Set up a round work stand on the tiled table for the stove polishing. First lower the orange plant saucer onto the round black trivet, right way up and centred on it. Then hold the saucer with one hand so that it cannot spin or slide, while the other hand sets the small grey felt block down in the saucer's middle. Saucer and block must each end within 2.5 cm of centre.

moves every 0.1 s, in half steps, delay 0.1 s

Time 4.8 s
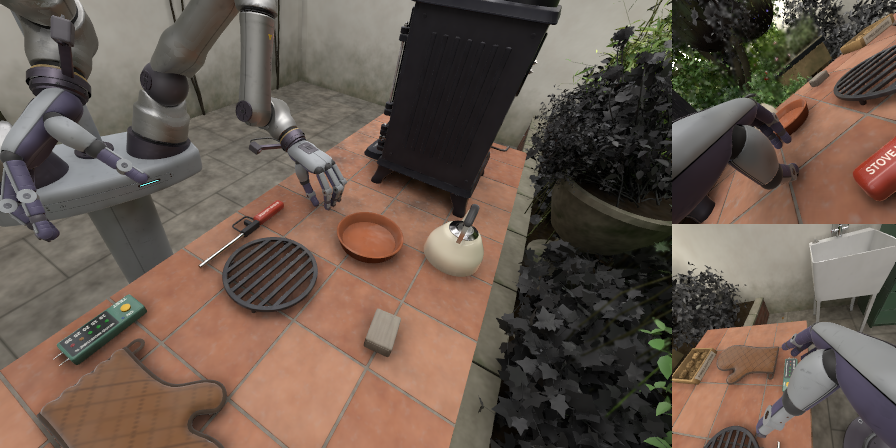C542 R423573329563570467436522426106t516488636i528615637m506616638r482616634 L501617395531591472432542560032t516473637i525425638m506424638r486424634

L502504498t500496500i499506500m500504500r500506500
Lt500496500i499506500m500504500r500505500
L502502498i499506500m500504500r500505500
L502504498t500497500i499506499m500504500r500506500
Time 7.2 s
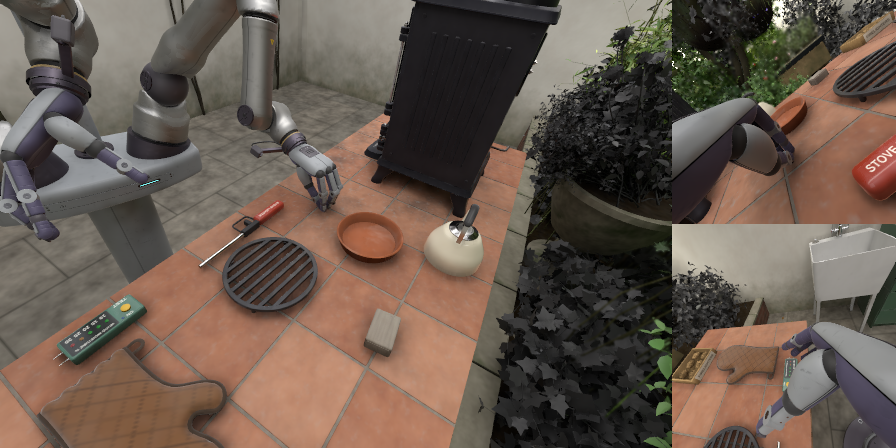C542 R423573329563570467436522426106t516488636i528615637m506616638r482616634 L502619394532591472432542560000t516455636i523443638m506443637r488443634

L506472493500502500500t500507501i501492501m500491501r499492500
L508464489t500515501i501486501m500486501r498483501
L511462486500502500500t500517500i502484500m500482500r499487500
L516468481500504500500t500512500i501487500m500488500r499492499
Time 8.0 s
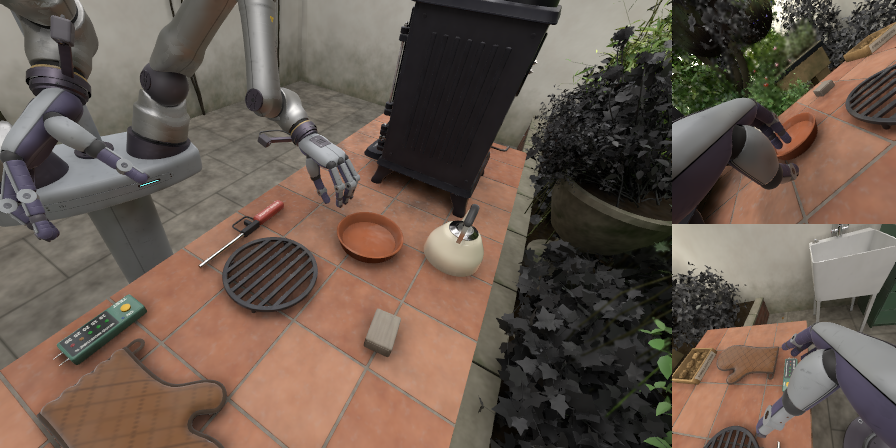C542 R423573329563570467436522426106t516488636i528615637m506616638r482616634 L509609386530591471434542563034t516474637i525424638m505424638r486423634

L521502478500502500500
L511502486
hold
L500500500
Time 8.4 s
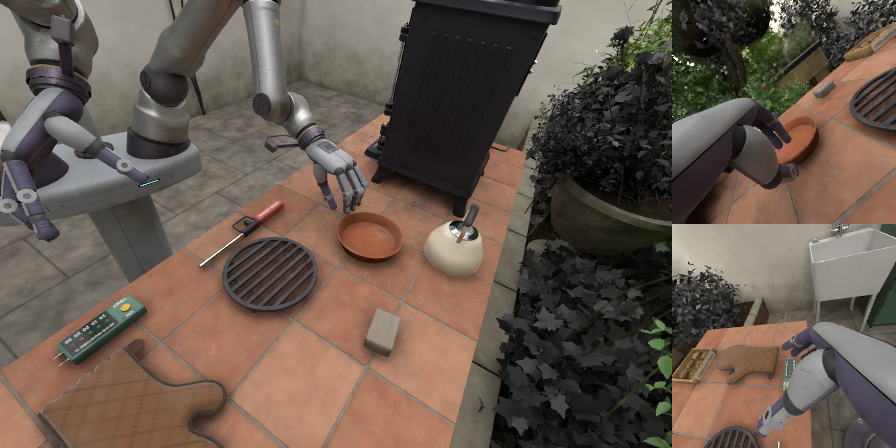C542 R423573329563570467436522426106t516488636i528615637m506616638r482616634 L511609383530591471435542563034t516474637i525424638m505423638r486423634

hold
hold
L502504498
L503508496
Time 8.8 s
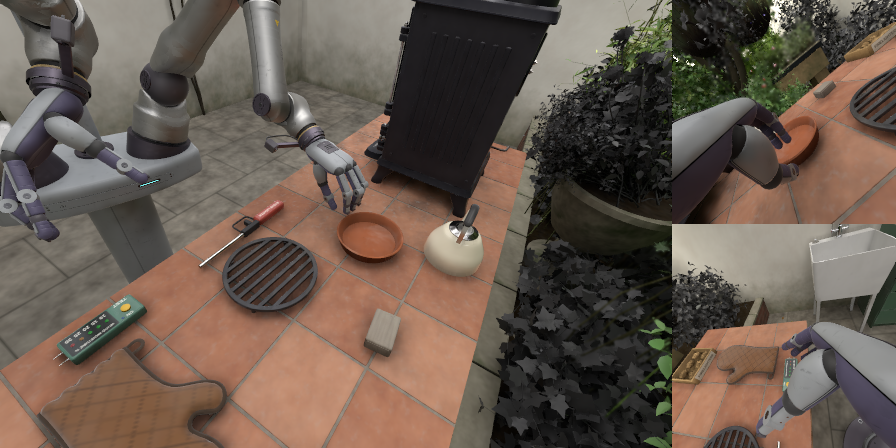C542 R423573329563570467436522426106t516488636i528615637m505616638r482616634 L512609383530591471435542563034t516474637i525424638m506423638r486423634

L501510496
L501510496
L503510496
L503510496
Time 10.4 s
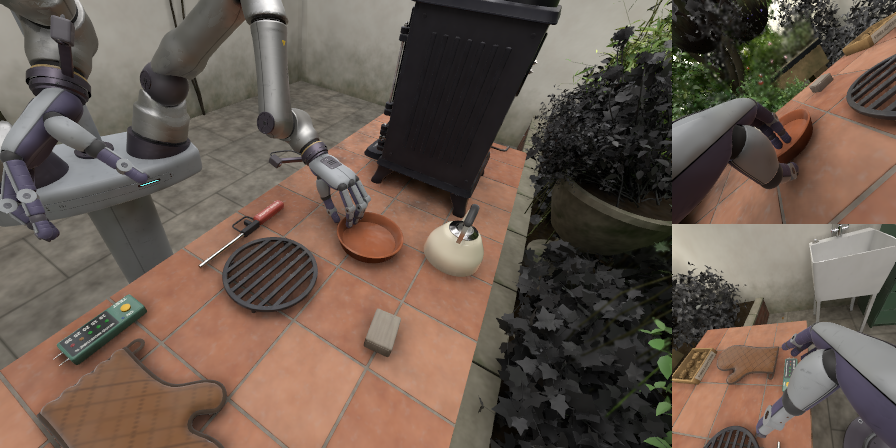C542 R423573329563570467436522426106t516488636i528615637m505616638r482616634 L514617380530591471435542563032t516472637i525424638m506423638r486423634

Lt500502500
hold
hold
hold
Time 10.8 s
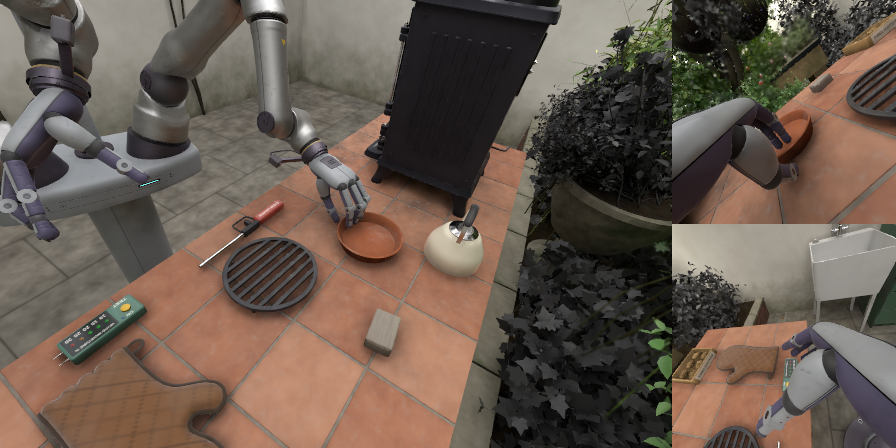C542 R423573329563570467436522426106t516488636i528615637m506616638r482616634 L514617380530591471435542563033t516474637i525424638m505423638r486423634

Lt500499500i500502500m500503500r500502500
L500502500t500496500i500504500m500505500r500505500
L500504500i500504500m500505500
Lt500496500i500504500m500505500r500505500
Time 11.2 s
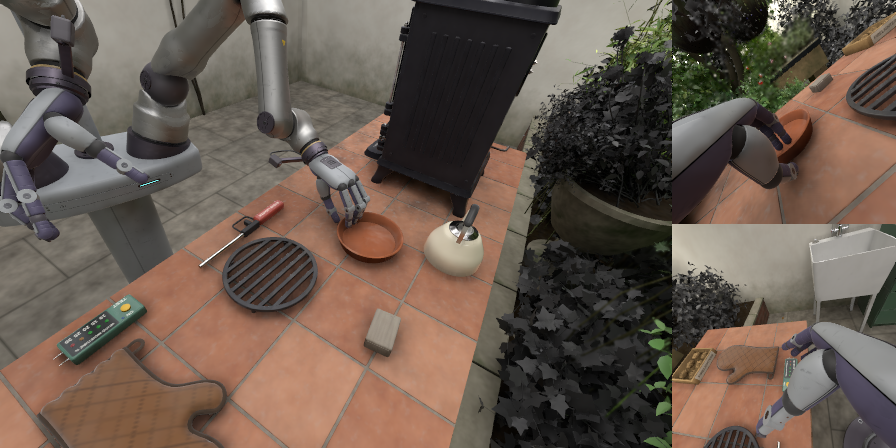C542 R423573329563570467436522426106t516488636i528615637m506616638r482616634 L514617380530591471435542563026t516470636i524427638m505428638r486427634

L502504498t500497500i500504500m500505500r500505500
L502504498t500497500i500504500m500505500r500505500
Lt500497500i500504500m500505500r500505500
L500504500t500497501i500504500m500505500r500505500
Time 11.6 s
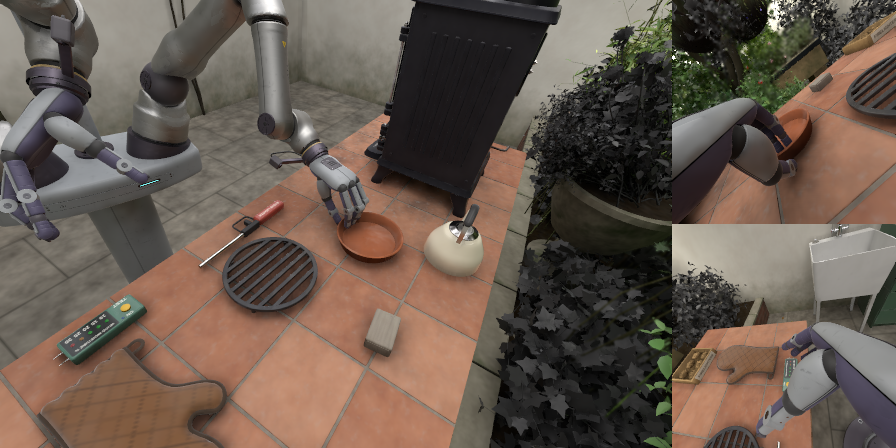C542 R423573329563570467436522426106t516488636i528615637m505616638r482616634 L514617380530591471435542563017t517466636i524432638m505434638r487432634

L500506498t500497500i500504500m500505500r500499500
Lt500496500i500505500m500503500r500499500
L500506500t500496500i500501500m500500499
L500506500t500496500i500499500
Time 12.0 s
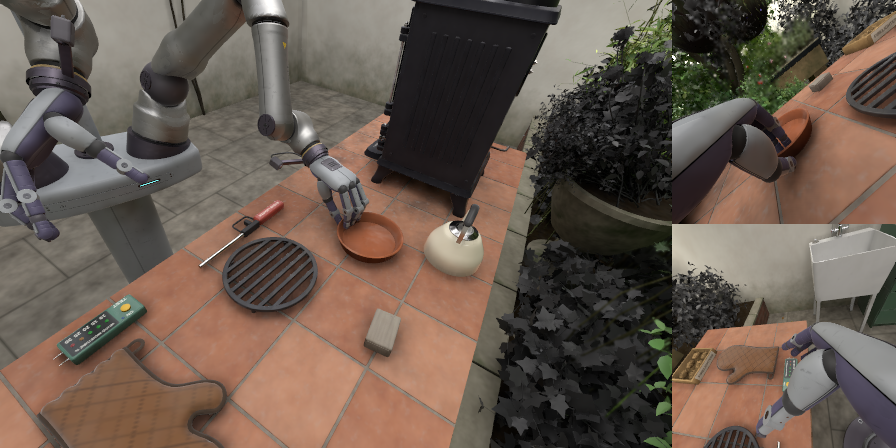C542 R423573329563570467436522426106t516488636i528615637m505616638r482616634 L514618380530591471435542563009t517462637i524435638m505437638r487432634

L500506500500500500500t500496500
Lt500496500
hold
Lt500497500
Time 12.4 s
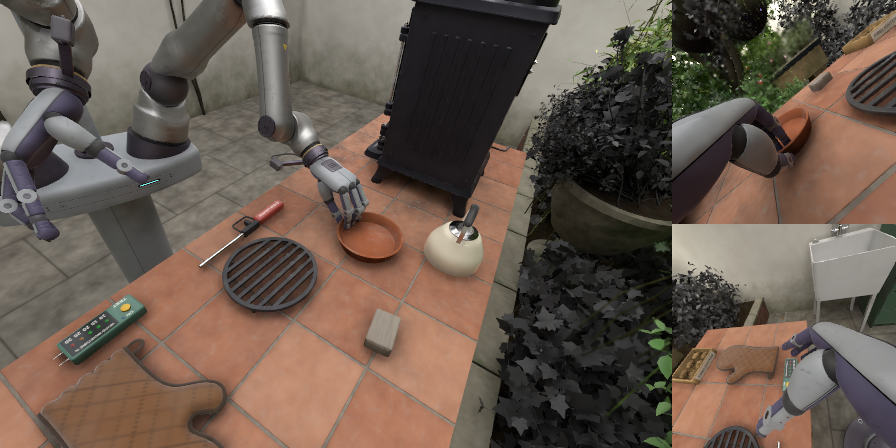C542 R423573329563570467436522426106t516488636i528615637m505616638r482616634 L514618380530591471435542563005t517457636i524434638m506436638r487432634

Lt500497500
Lt500493497i499506498m500503499r500502499
Lt502484493i499512496m500506498r500504499
Lt503476489i499517494m500509496r500505498
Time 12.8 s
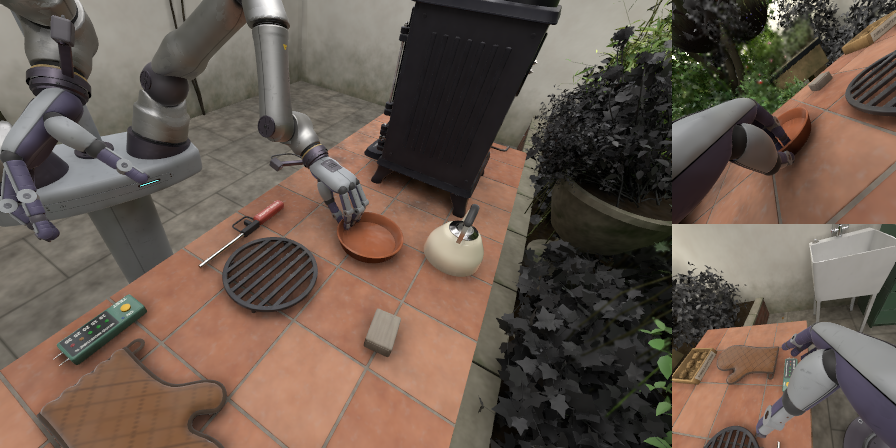C542 R423573329563570467436522426106t516488636i528615637m506616638r482616634 L514618380530591471435542563002t517454636i524435638m505436638r487433634

Li499515494m500508496
hold
hold
L502486498
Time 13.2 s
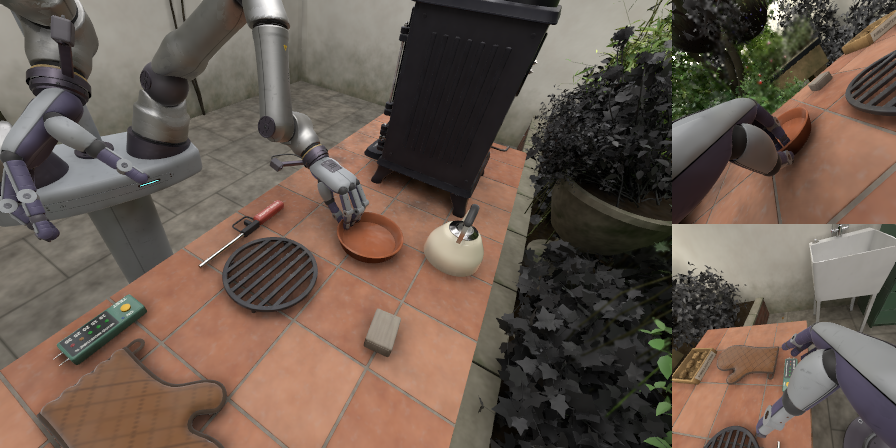C542 R423573329563570467436522426106t516488636i528615637m506616638r482616634 L515618380530591471435542563001t517454636i524436637m505437637r487434633

L505468495
L510450492498502500500
L513440488498504498500
L511426484498510498500
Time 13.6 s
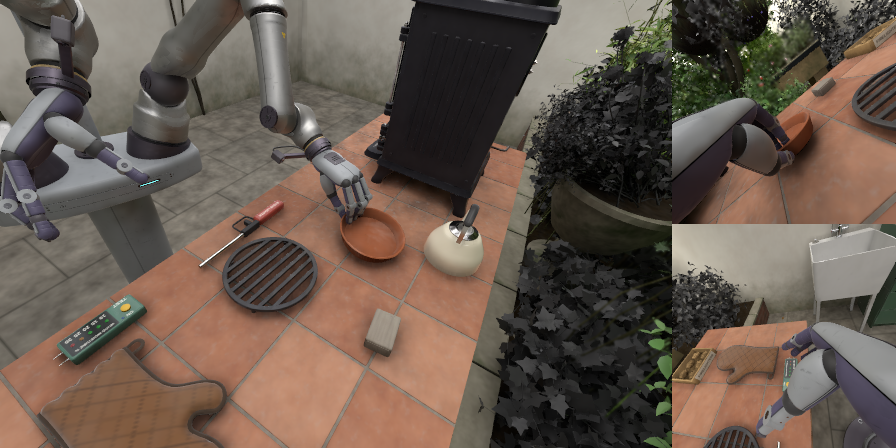C542 R423573329563570467436522426106t516488636i528615637m505616638r482616634 L516612379529591470435542564001t517454636i524436638m506437637r487434633

L506416479498518498500
L476426469496524497500t501478490i499518493
L444444456495528497500
L418466453496526497500
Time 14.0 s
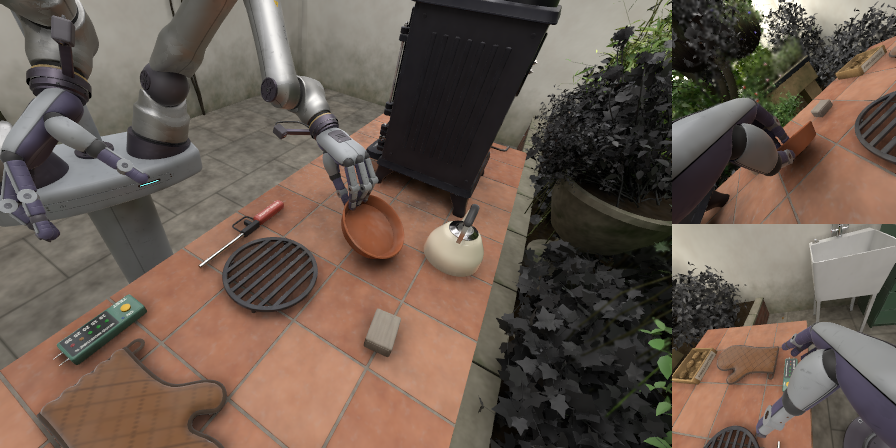C542 R423573329563570467436522426106t516488636i528615637m506616638r482616634 L511596371524590465448543574002t519454636i524433638m505437637r487433633

L411484453496524497500
L410490453495524497500t499479490
L410494453494524499500
L410492453496522499500
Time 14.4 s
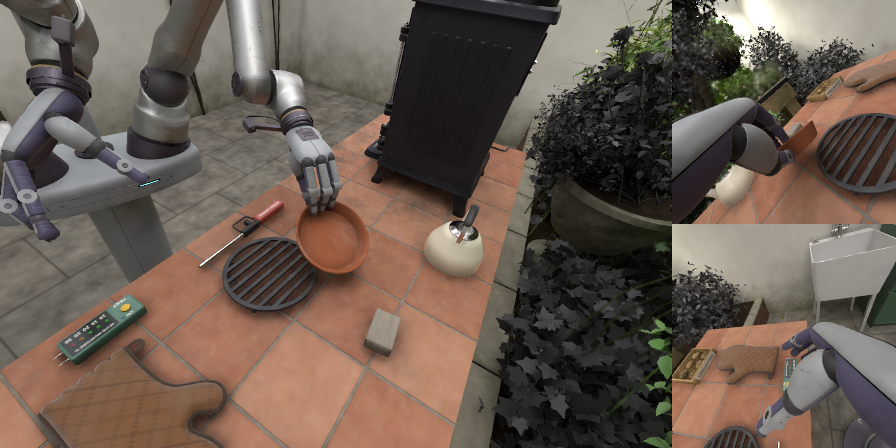C542 R423573329563570467436522426106t516488636i528615637m506616638r482616634 L491594360518590460462544581003t519454635i524433638m505437638r487433634

L415492456496520497500
L426492463495518497500
L442494472496514499500
L461496480496510499500
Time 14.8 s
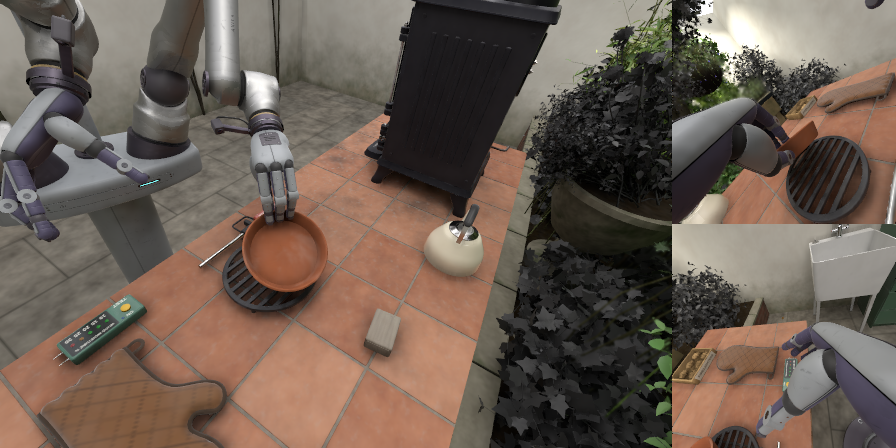C542 R423573329563570467436522426106t516488636i528615637m506616638r482616634 L475593352514589457473545585003t519454635i524433638m505437638r487433634

L476496487496508499500t498478491
hold
L496494499
hold
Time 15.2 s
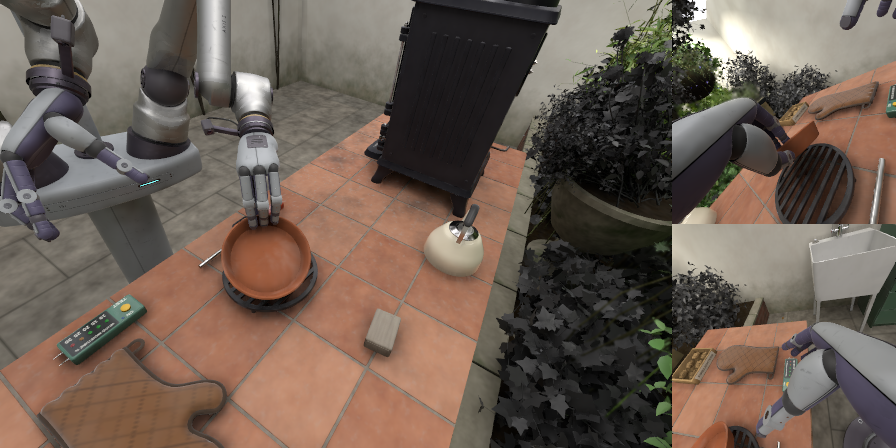C542 R423573329563570467436522426106t516488636i528615637m506616638r482616634 L472594350512589457476545586003t518454636i524433638m505437638r487433634

L500494500495500497500
hold
hold
L500510510
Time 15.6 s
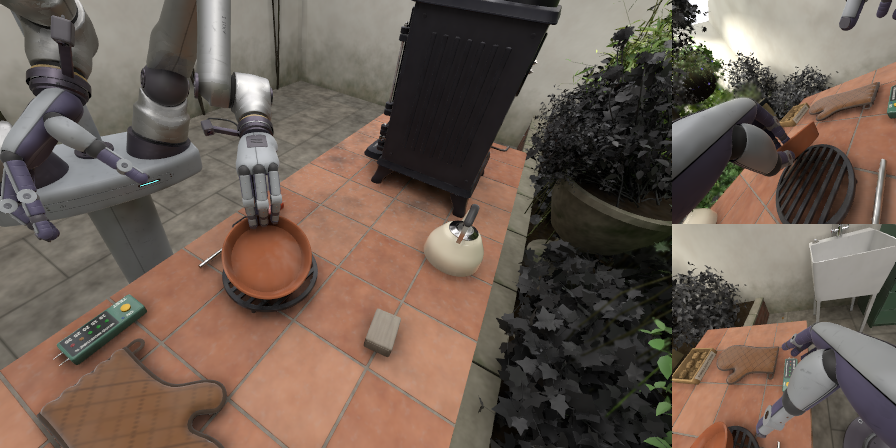C542 R423573329563570467436522426106t516488636i528615637m506616638r482616634 L472593350512589456476546585003t518454636i524433638m505437638r487433634

L500522518t497478490m500508496
L500530520
L498532520
L496534518
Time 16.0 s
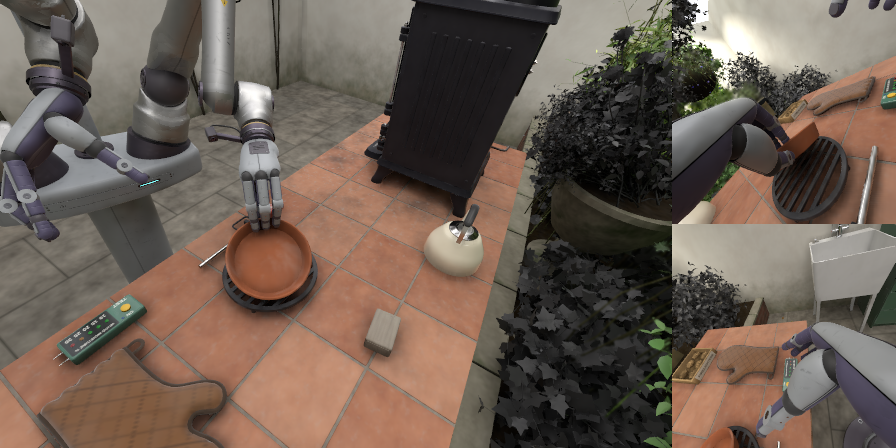C542 R423573329563570467436522426106t516488636i528615637m505616638r482616634 L472599353513589455476546585003t518454636i524433638m506437638r487432634

L494536517
L495536515
L496536511
L498532510i499514495r500502499
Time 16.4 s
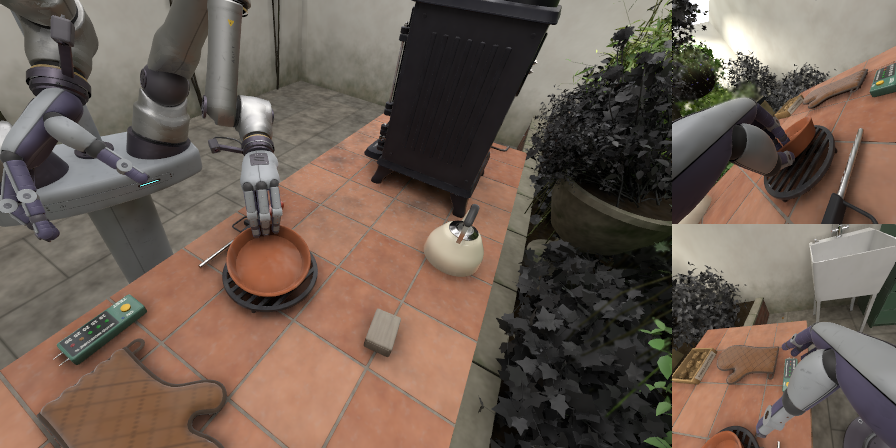C542 R423573329563570467436522426106t516488636i528615637m505616638r482616634 L471607357513588455477547585001t517455636i524436637m506438637r487434633

L499524506
L499520506
L497520504502500502500t499482493i499510496m500505498r500501500
L500512502t500494498i500503499m500501499r500500501
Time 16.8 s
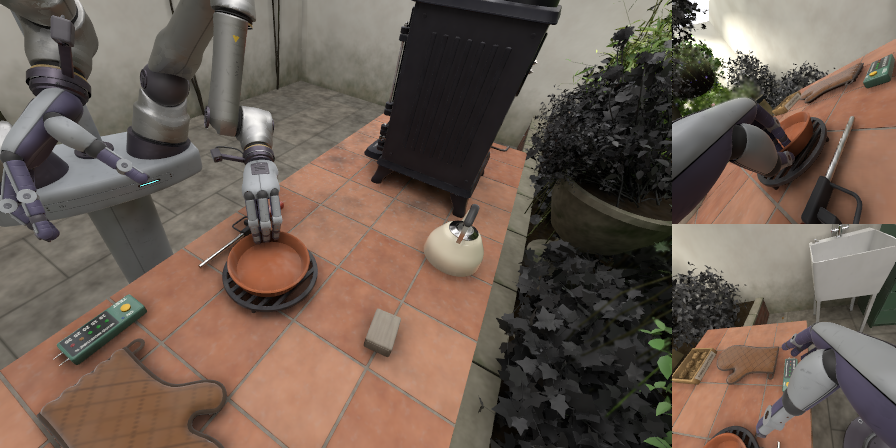C542 R423573329563570467436522426106t516488636i528615637m505616638r482616634 L470613358513588454476547585001t517455636i523437637m506438637r487434633

L500504500502500500500t500501500i500499500m500499500r500499500
Lt500501500i500499500m500498500r500498500
Lt500502500i500498500m500498500r500498500
Lt500502500i500498500m500498500r500497500
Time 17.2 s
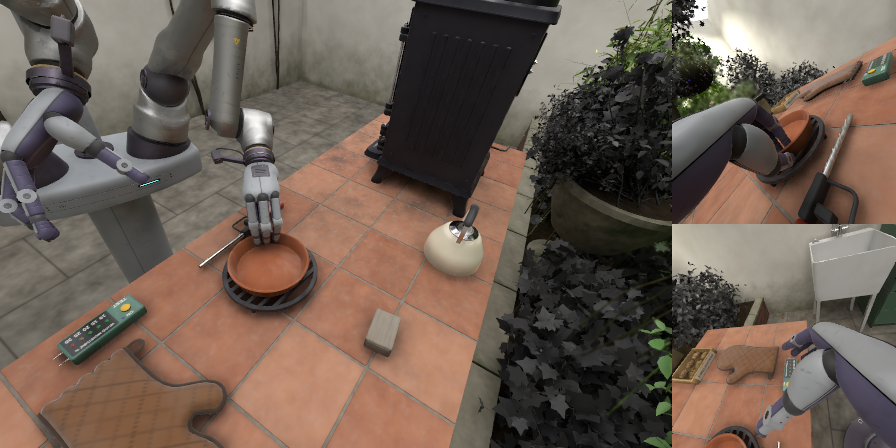C542 R423573329563570467436522426106t516488636i528615637m505616638r482616634 L470614358512589455476546585005t517458636i524435638m506436637r487432633

Lt500504500i500496500m500496500r500496500
Lm500498500r500499500
Li500499500r500501500
Lt500503500i500502500r500503500
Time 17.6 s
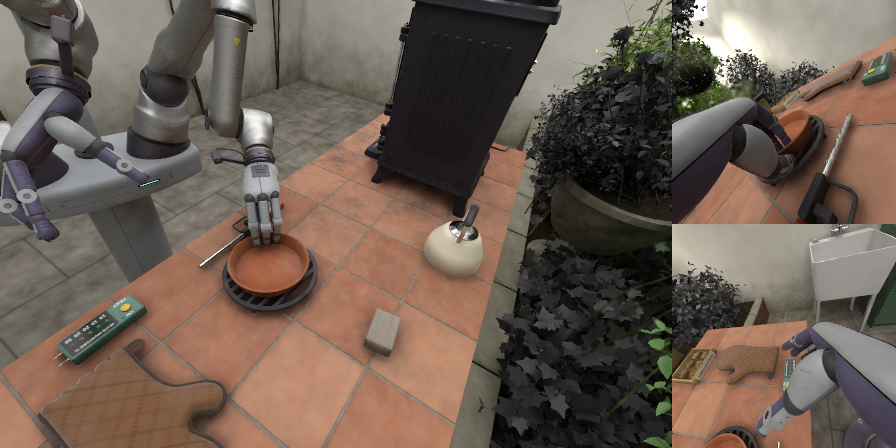C542 R423573329563570467436522426106t516488636i528615637m505616638r482616634 L470614358512589455476546585011t517460636i524431638m505433637r487430633

L500500502t500503500r500503500
L500498502t500503500
L500498500
L500498498
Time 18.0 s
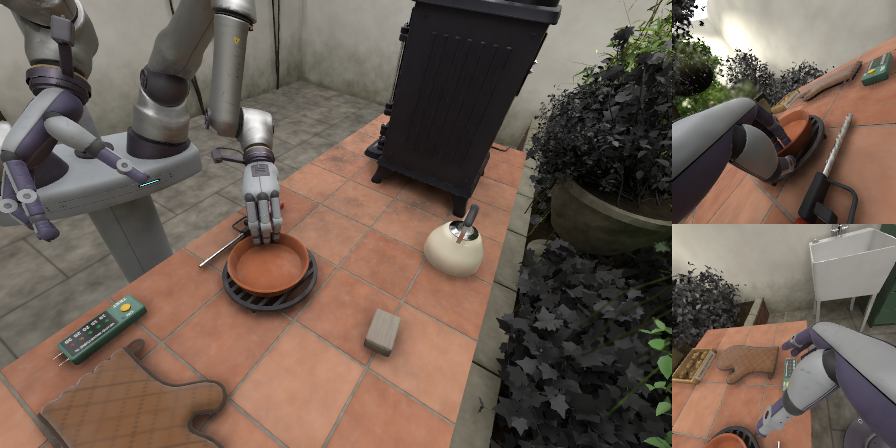C542 R423573329563570467436522426106t516488636i528615637m506616638r482616634 L470613358512589455476546585012t517462636i524434638m505433637r487433633

L500498500t500499500
L500498500t500501500
L500498500t500502501i500499500m500499501r500499500
hold
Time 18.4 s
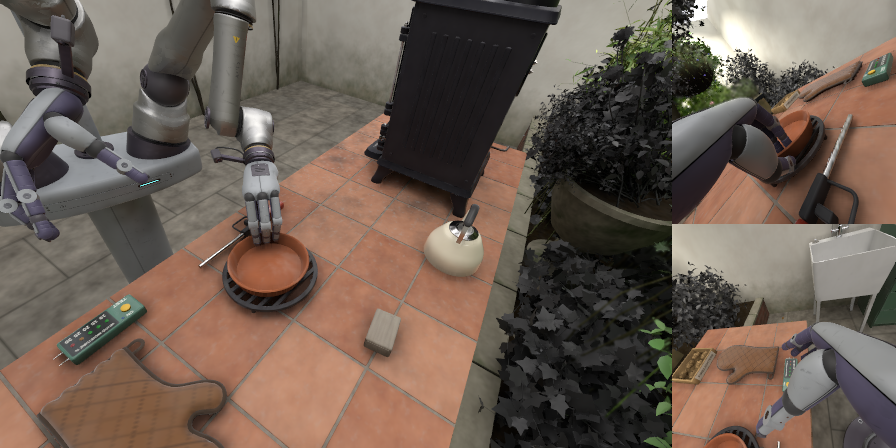C542 R423573329563570467436522426106t516488636i528615637m505616638r482616634 L470613358512589455476546585013t517463636i524433638m506433637r487433633

hold
Lt500501500i500499500r500499500
Lm500499500
hold
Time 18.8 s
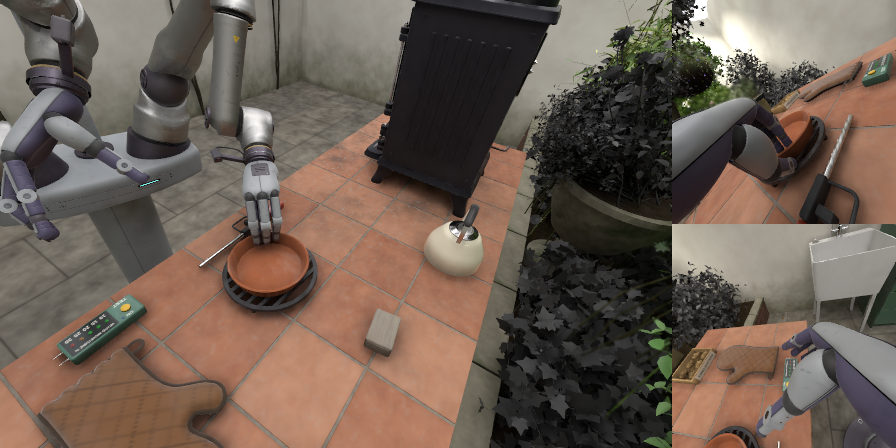C542 R423573329563570467436522426106t516488636i528615637m506616638r482616634 L470613358512589455476546585016t516465637i524432638m505432638r487432633

hold
L498484508
L497468514t500503500i500497500m500497500r500497500
L504460511501494494500t500509500i501491500m500492500r499491500
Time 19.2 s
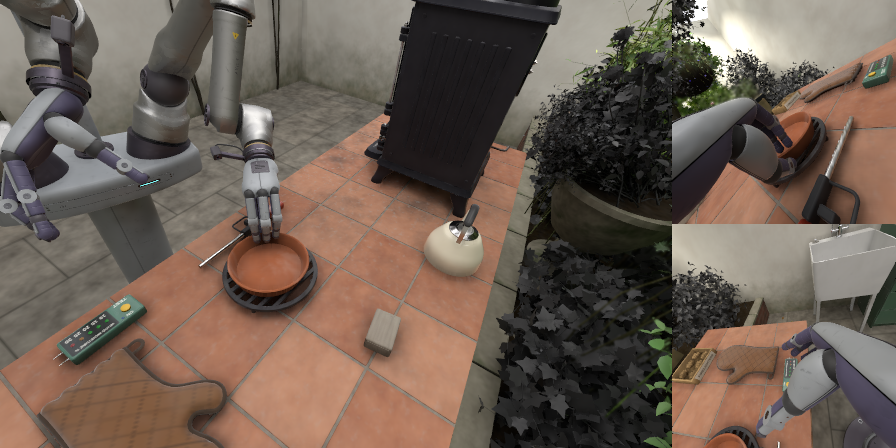C542 R423573329563570467436522426106t516488636i528615637m505616638r482616634 L470611359512589455476546585017t516465637i524432638m506431638r487431633

L516460499504488489500t500503500i500497500m500498500r500497500
L531472478509480486500t500506500i500495500m500495500r500494500
L545486460509474484500t500509500i501492500m500491500r499491500
L548494453511470486500t500515500i501486500m500486500r499488501
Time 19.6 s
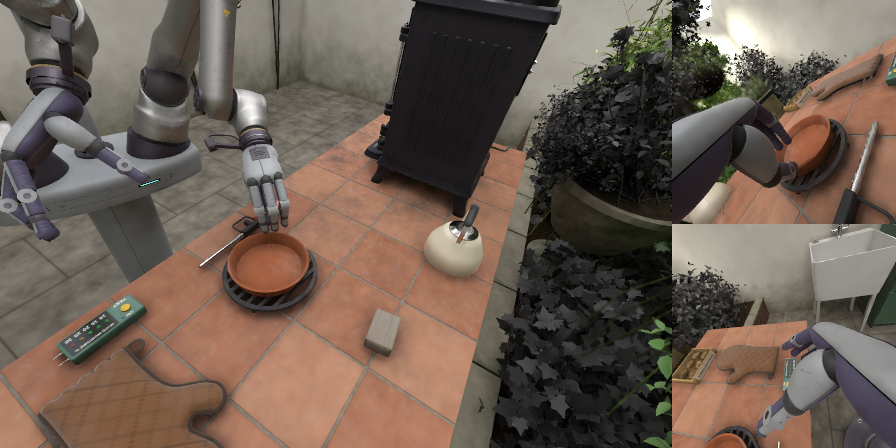C542 R423573329563570467436522426106t516488636i528615637m506616638r482616634 L476604357525589461470545584030t516472637i525425638m505425638r486424633

L550494453510466490500t500517500i502483500m500485500r499486501
L553494452507464495500t500515500i501486500m500486500r499486500
L555496452504464501500
L555494452500464508500
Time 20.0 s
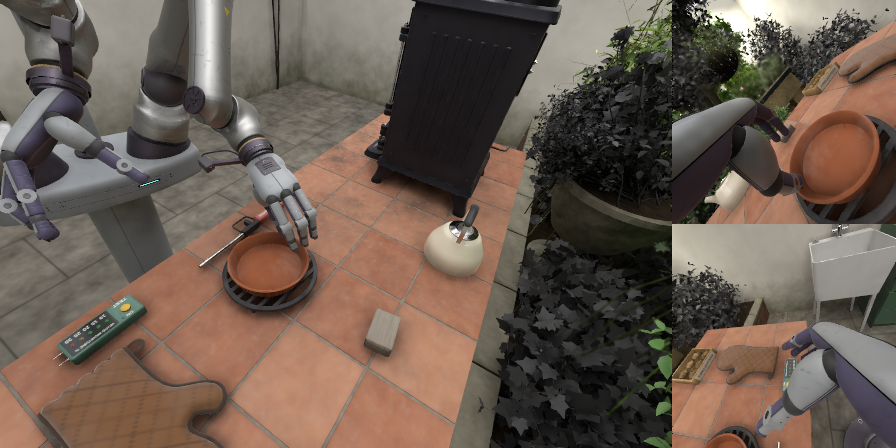C542 R423573329563570467436522426106t516488636i528615637m506616638r482616634 L489602346538589476449542576070t516492637i526405638m506405638r484405634

L557494452497464514500
L558494455494466519500
L556494454489470522500
L556492456487474524500
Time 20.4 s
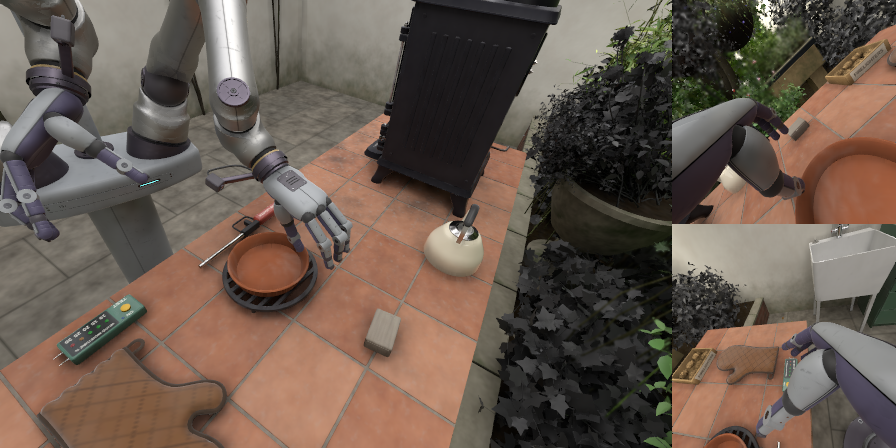C542 R423573329563570467436522426106t516488636i528615637m505616638r482616634 L501601336531593481427536558073t516494637i527404638m506404638r484404634

L555494458485476525500
L557494459480480527500
L555494458478484526500
L557494461477488524500
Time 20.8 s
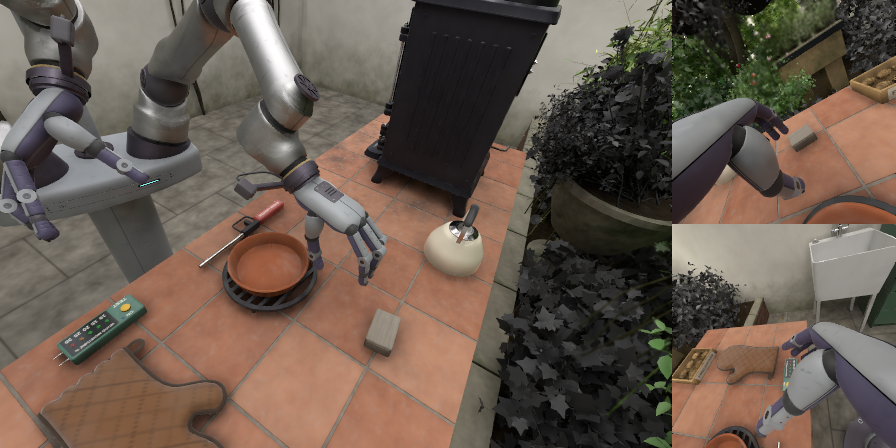C542 R423573329563570467436522426106t516488636i528615637m506616638r482616634 L513600327516595472413527541073t516494637i527404638m506404638r484404634

L557496461473490523500
L552500464473492521500
L546506466474494517500
L537518469477496512500
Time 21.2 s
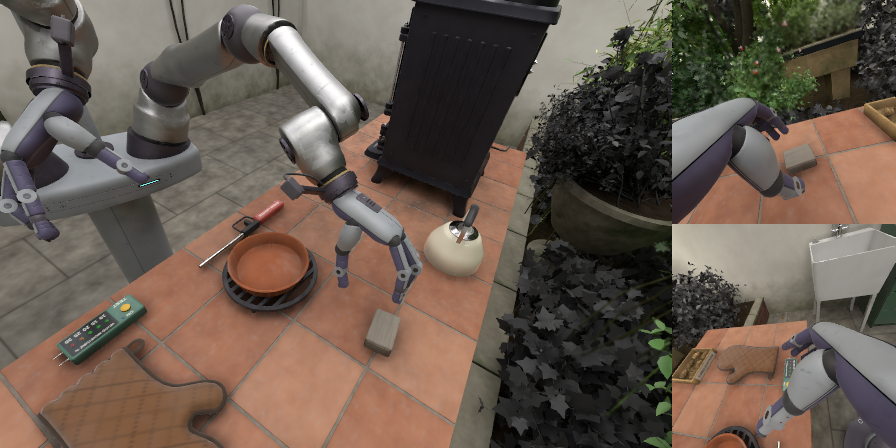C542 R423573329563570467436522426106t516488636i528615637m505616638r482616634 L524599318504590456407520532073t516494637i527404638m505404638r484404634

L528530471485498505500
L517534479492498500500
L507532487
L503520495
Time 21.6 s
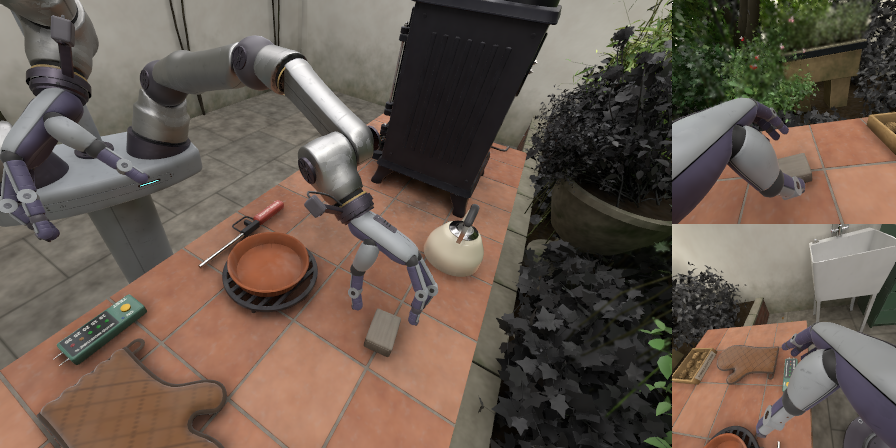C542 R423573329563570467436522426106t516488636i528615637m505616638r482616634 L528605313503586449406520529073t516494637i527404638m505404638r484404634

hold
L500500500
hold
R500500500500498500500t500502501i500497501m500497500r500497500 L498502498
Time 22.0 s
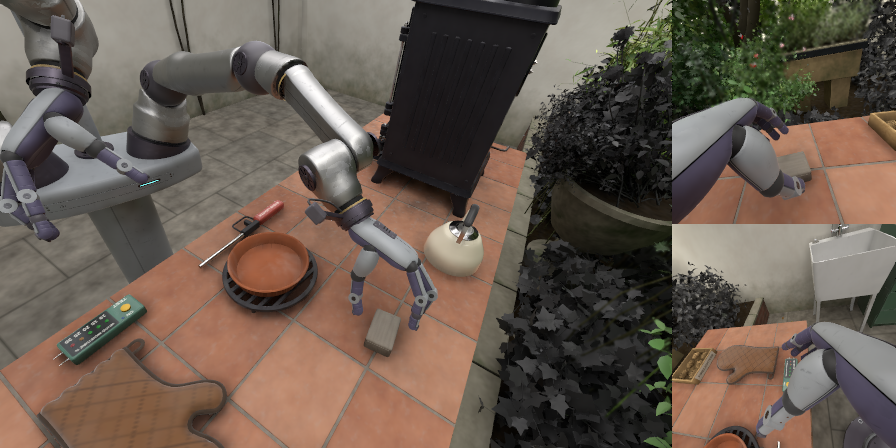C542 R423573329563570467436522426106t516488636i528615637m506616638r482616634 L528606313503586449406520529073t516494637i527404638m505404638r484404634

R504504499494490501500t500508501i499492501m500492500r501492500 L499518496
R509510498488482500500t500511501i499489501m500488500r501488500 L500534492t500499500i500501500m500501500r500501500
R515516499480468498500t500513500i499489500m500488500r501488500 L502538492
R517518497472458498500t500511500i499491499m500488500r501489500 L502534492t500497500i500503500m500503500r500503500
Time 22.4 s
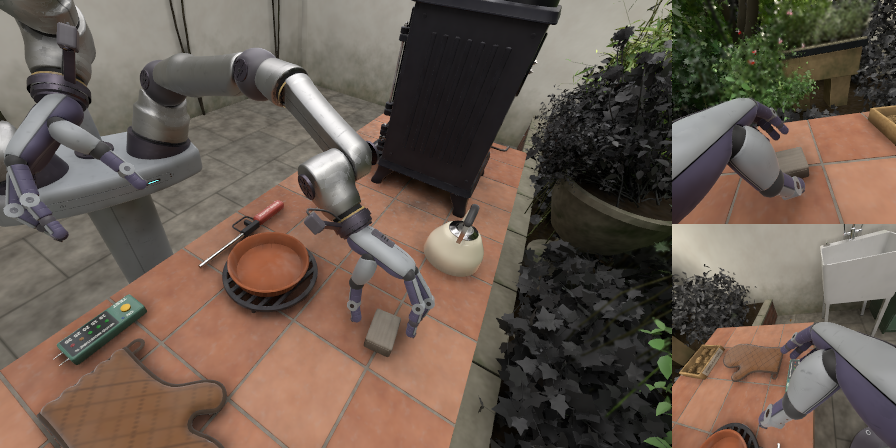C542 R425575329568567470447516416088t517500637i527603639m506604638r483604634 L528612312503586449406520529072t516493637i527405638m505405638r484404634

R521522496469452500500t500511500i499491499m500488500r501489500 L501532494t501495500m500501500r500502500
R524524495467448500500t500513500i499490500m500488500r501489500 L499526494t500498500i500502500m500502500r500502500
R522524494467448500500t500512500i499488500m500488500r501488500 L501514496t500494500i499507500m500507500r501507500
R524524495467448500500t500510500i499488500m500488500r501488500 Lt500489500i499512500m500512500r501512500
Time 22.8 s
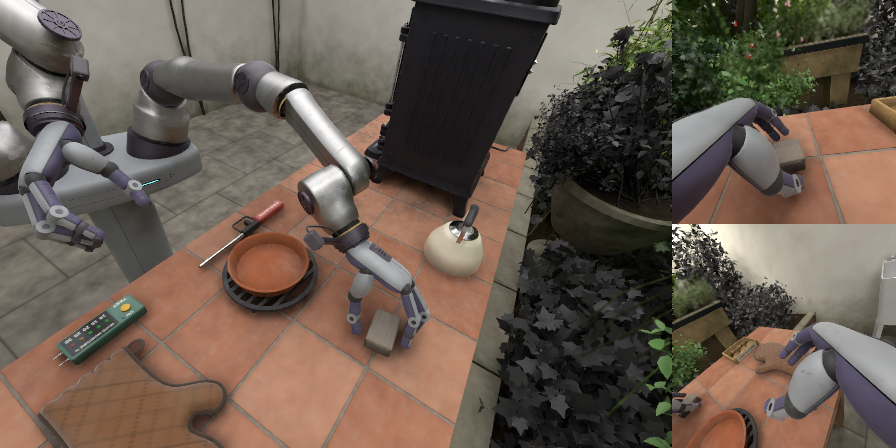C542 R430580328577561483483494402059t517515637i526590638m505589638r485590634 L528617310503586449406520529064t517489637i526409638m506408638r485408634

R524522493465448499500t500509500i499488500m500488500r501488500 Lt500488500i499512500m500512500r501512500
R524522493466448497500t500509500i499488500m500489500r501488500 Lt499489500i499512500m500513500r501512500
R526524493468448498500t500509500i500495500m500495500r501494500 Lt499491500i500505500m500506500r500505500
R528524491466448497500t500503500i499495500m500496500r500496500 Lt499498500i500505500m500505500r500505500
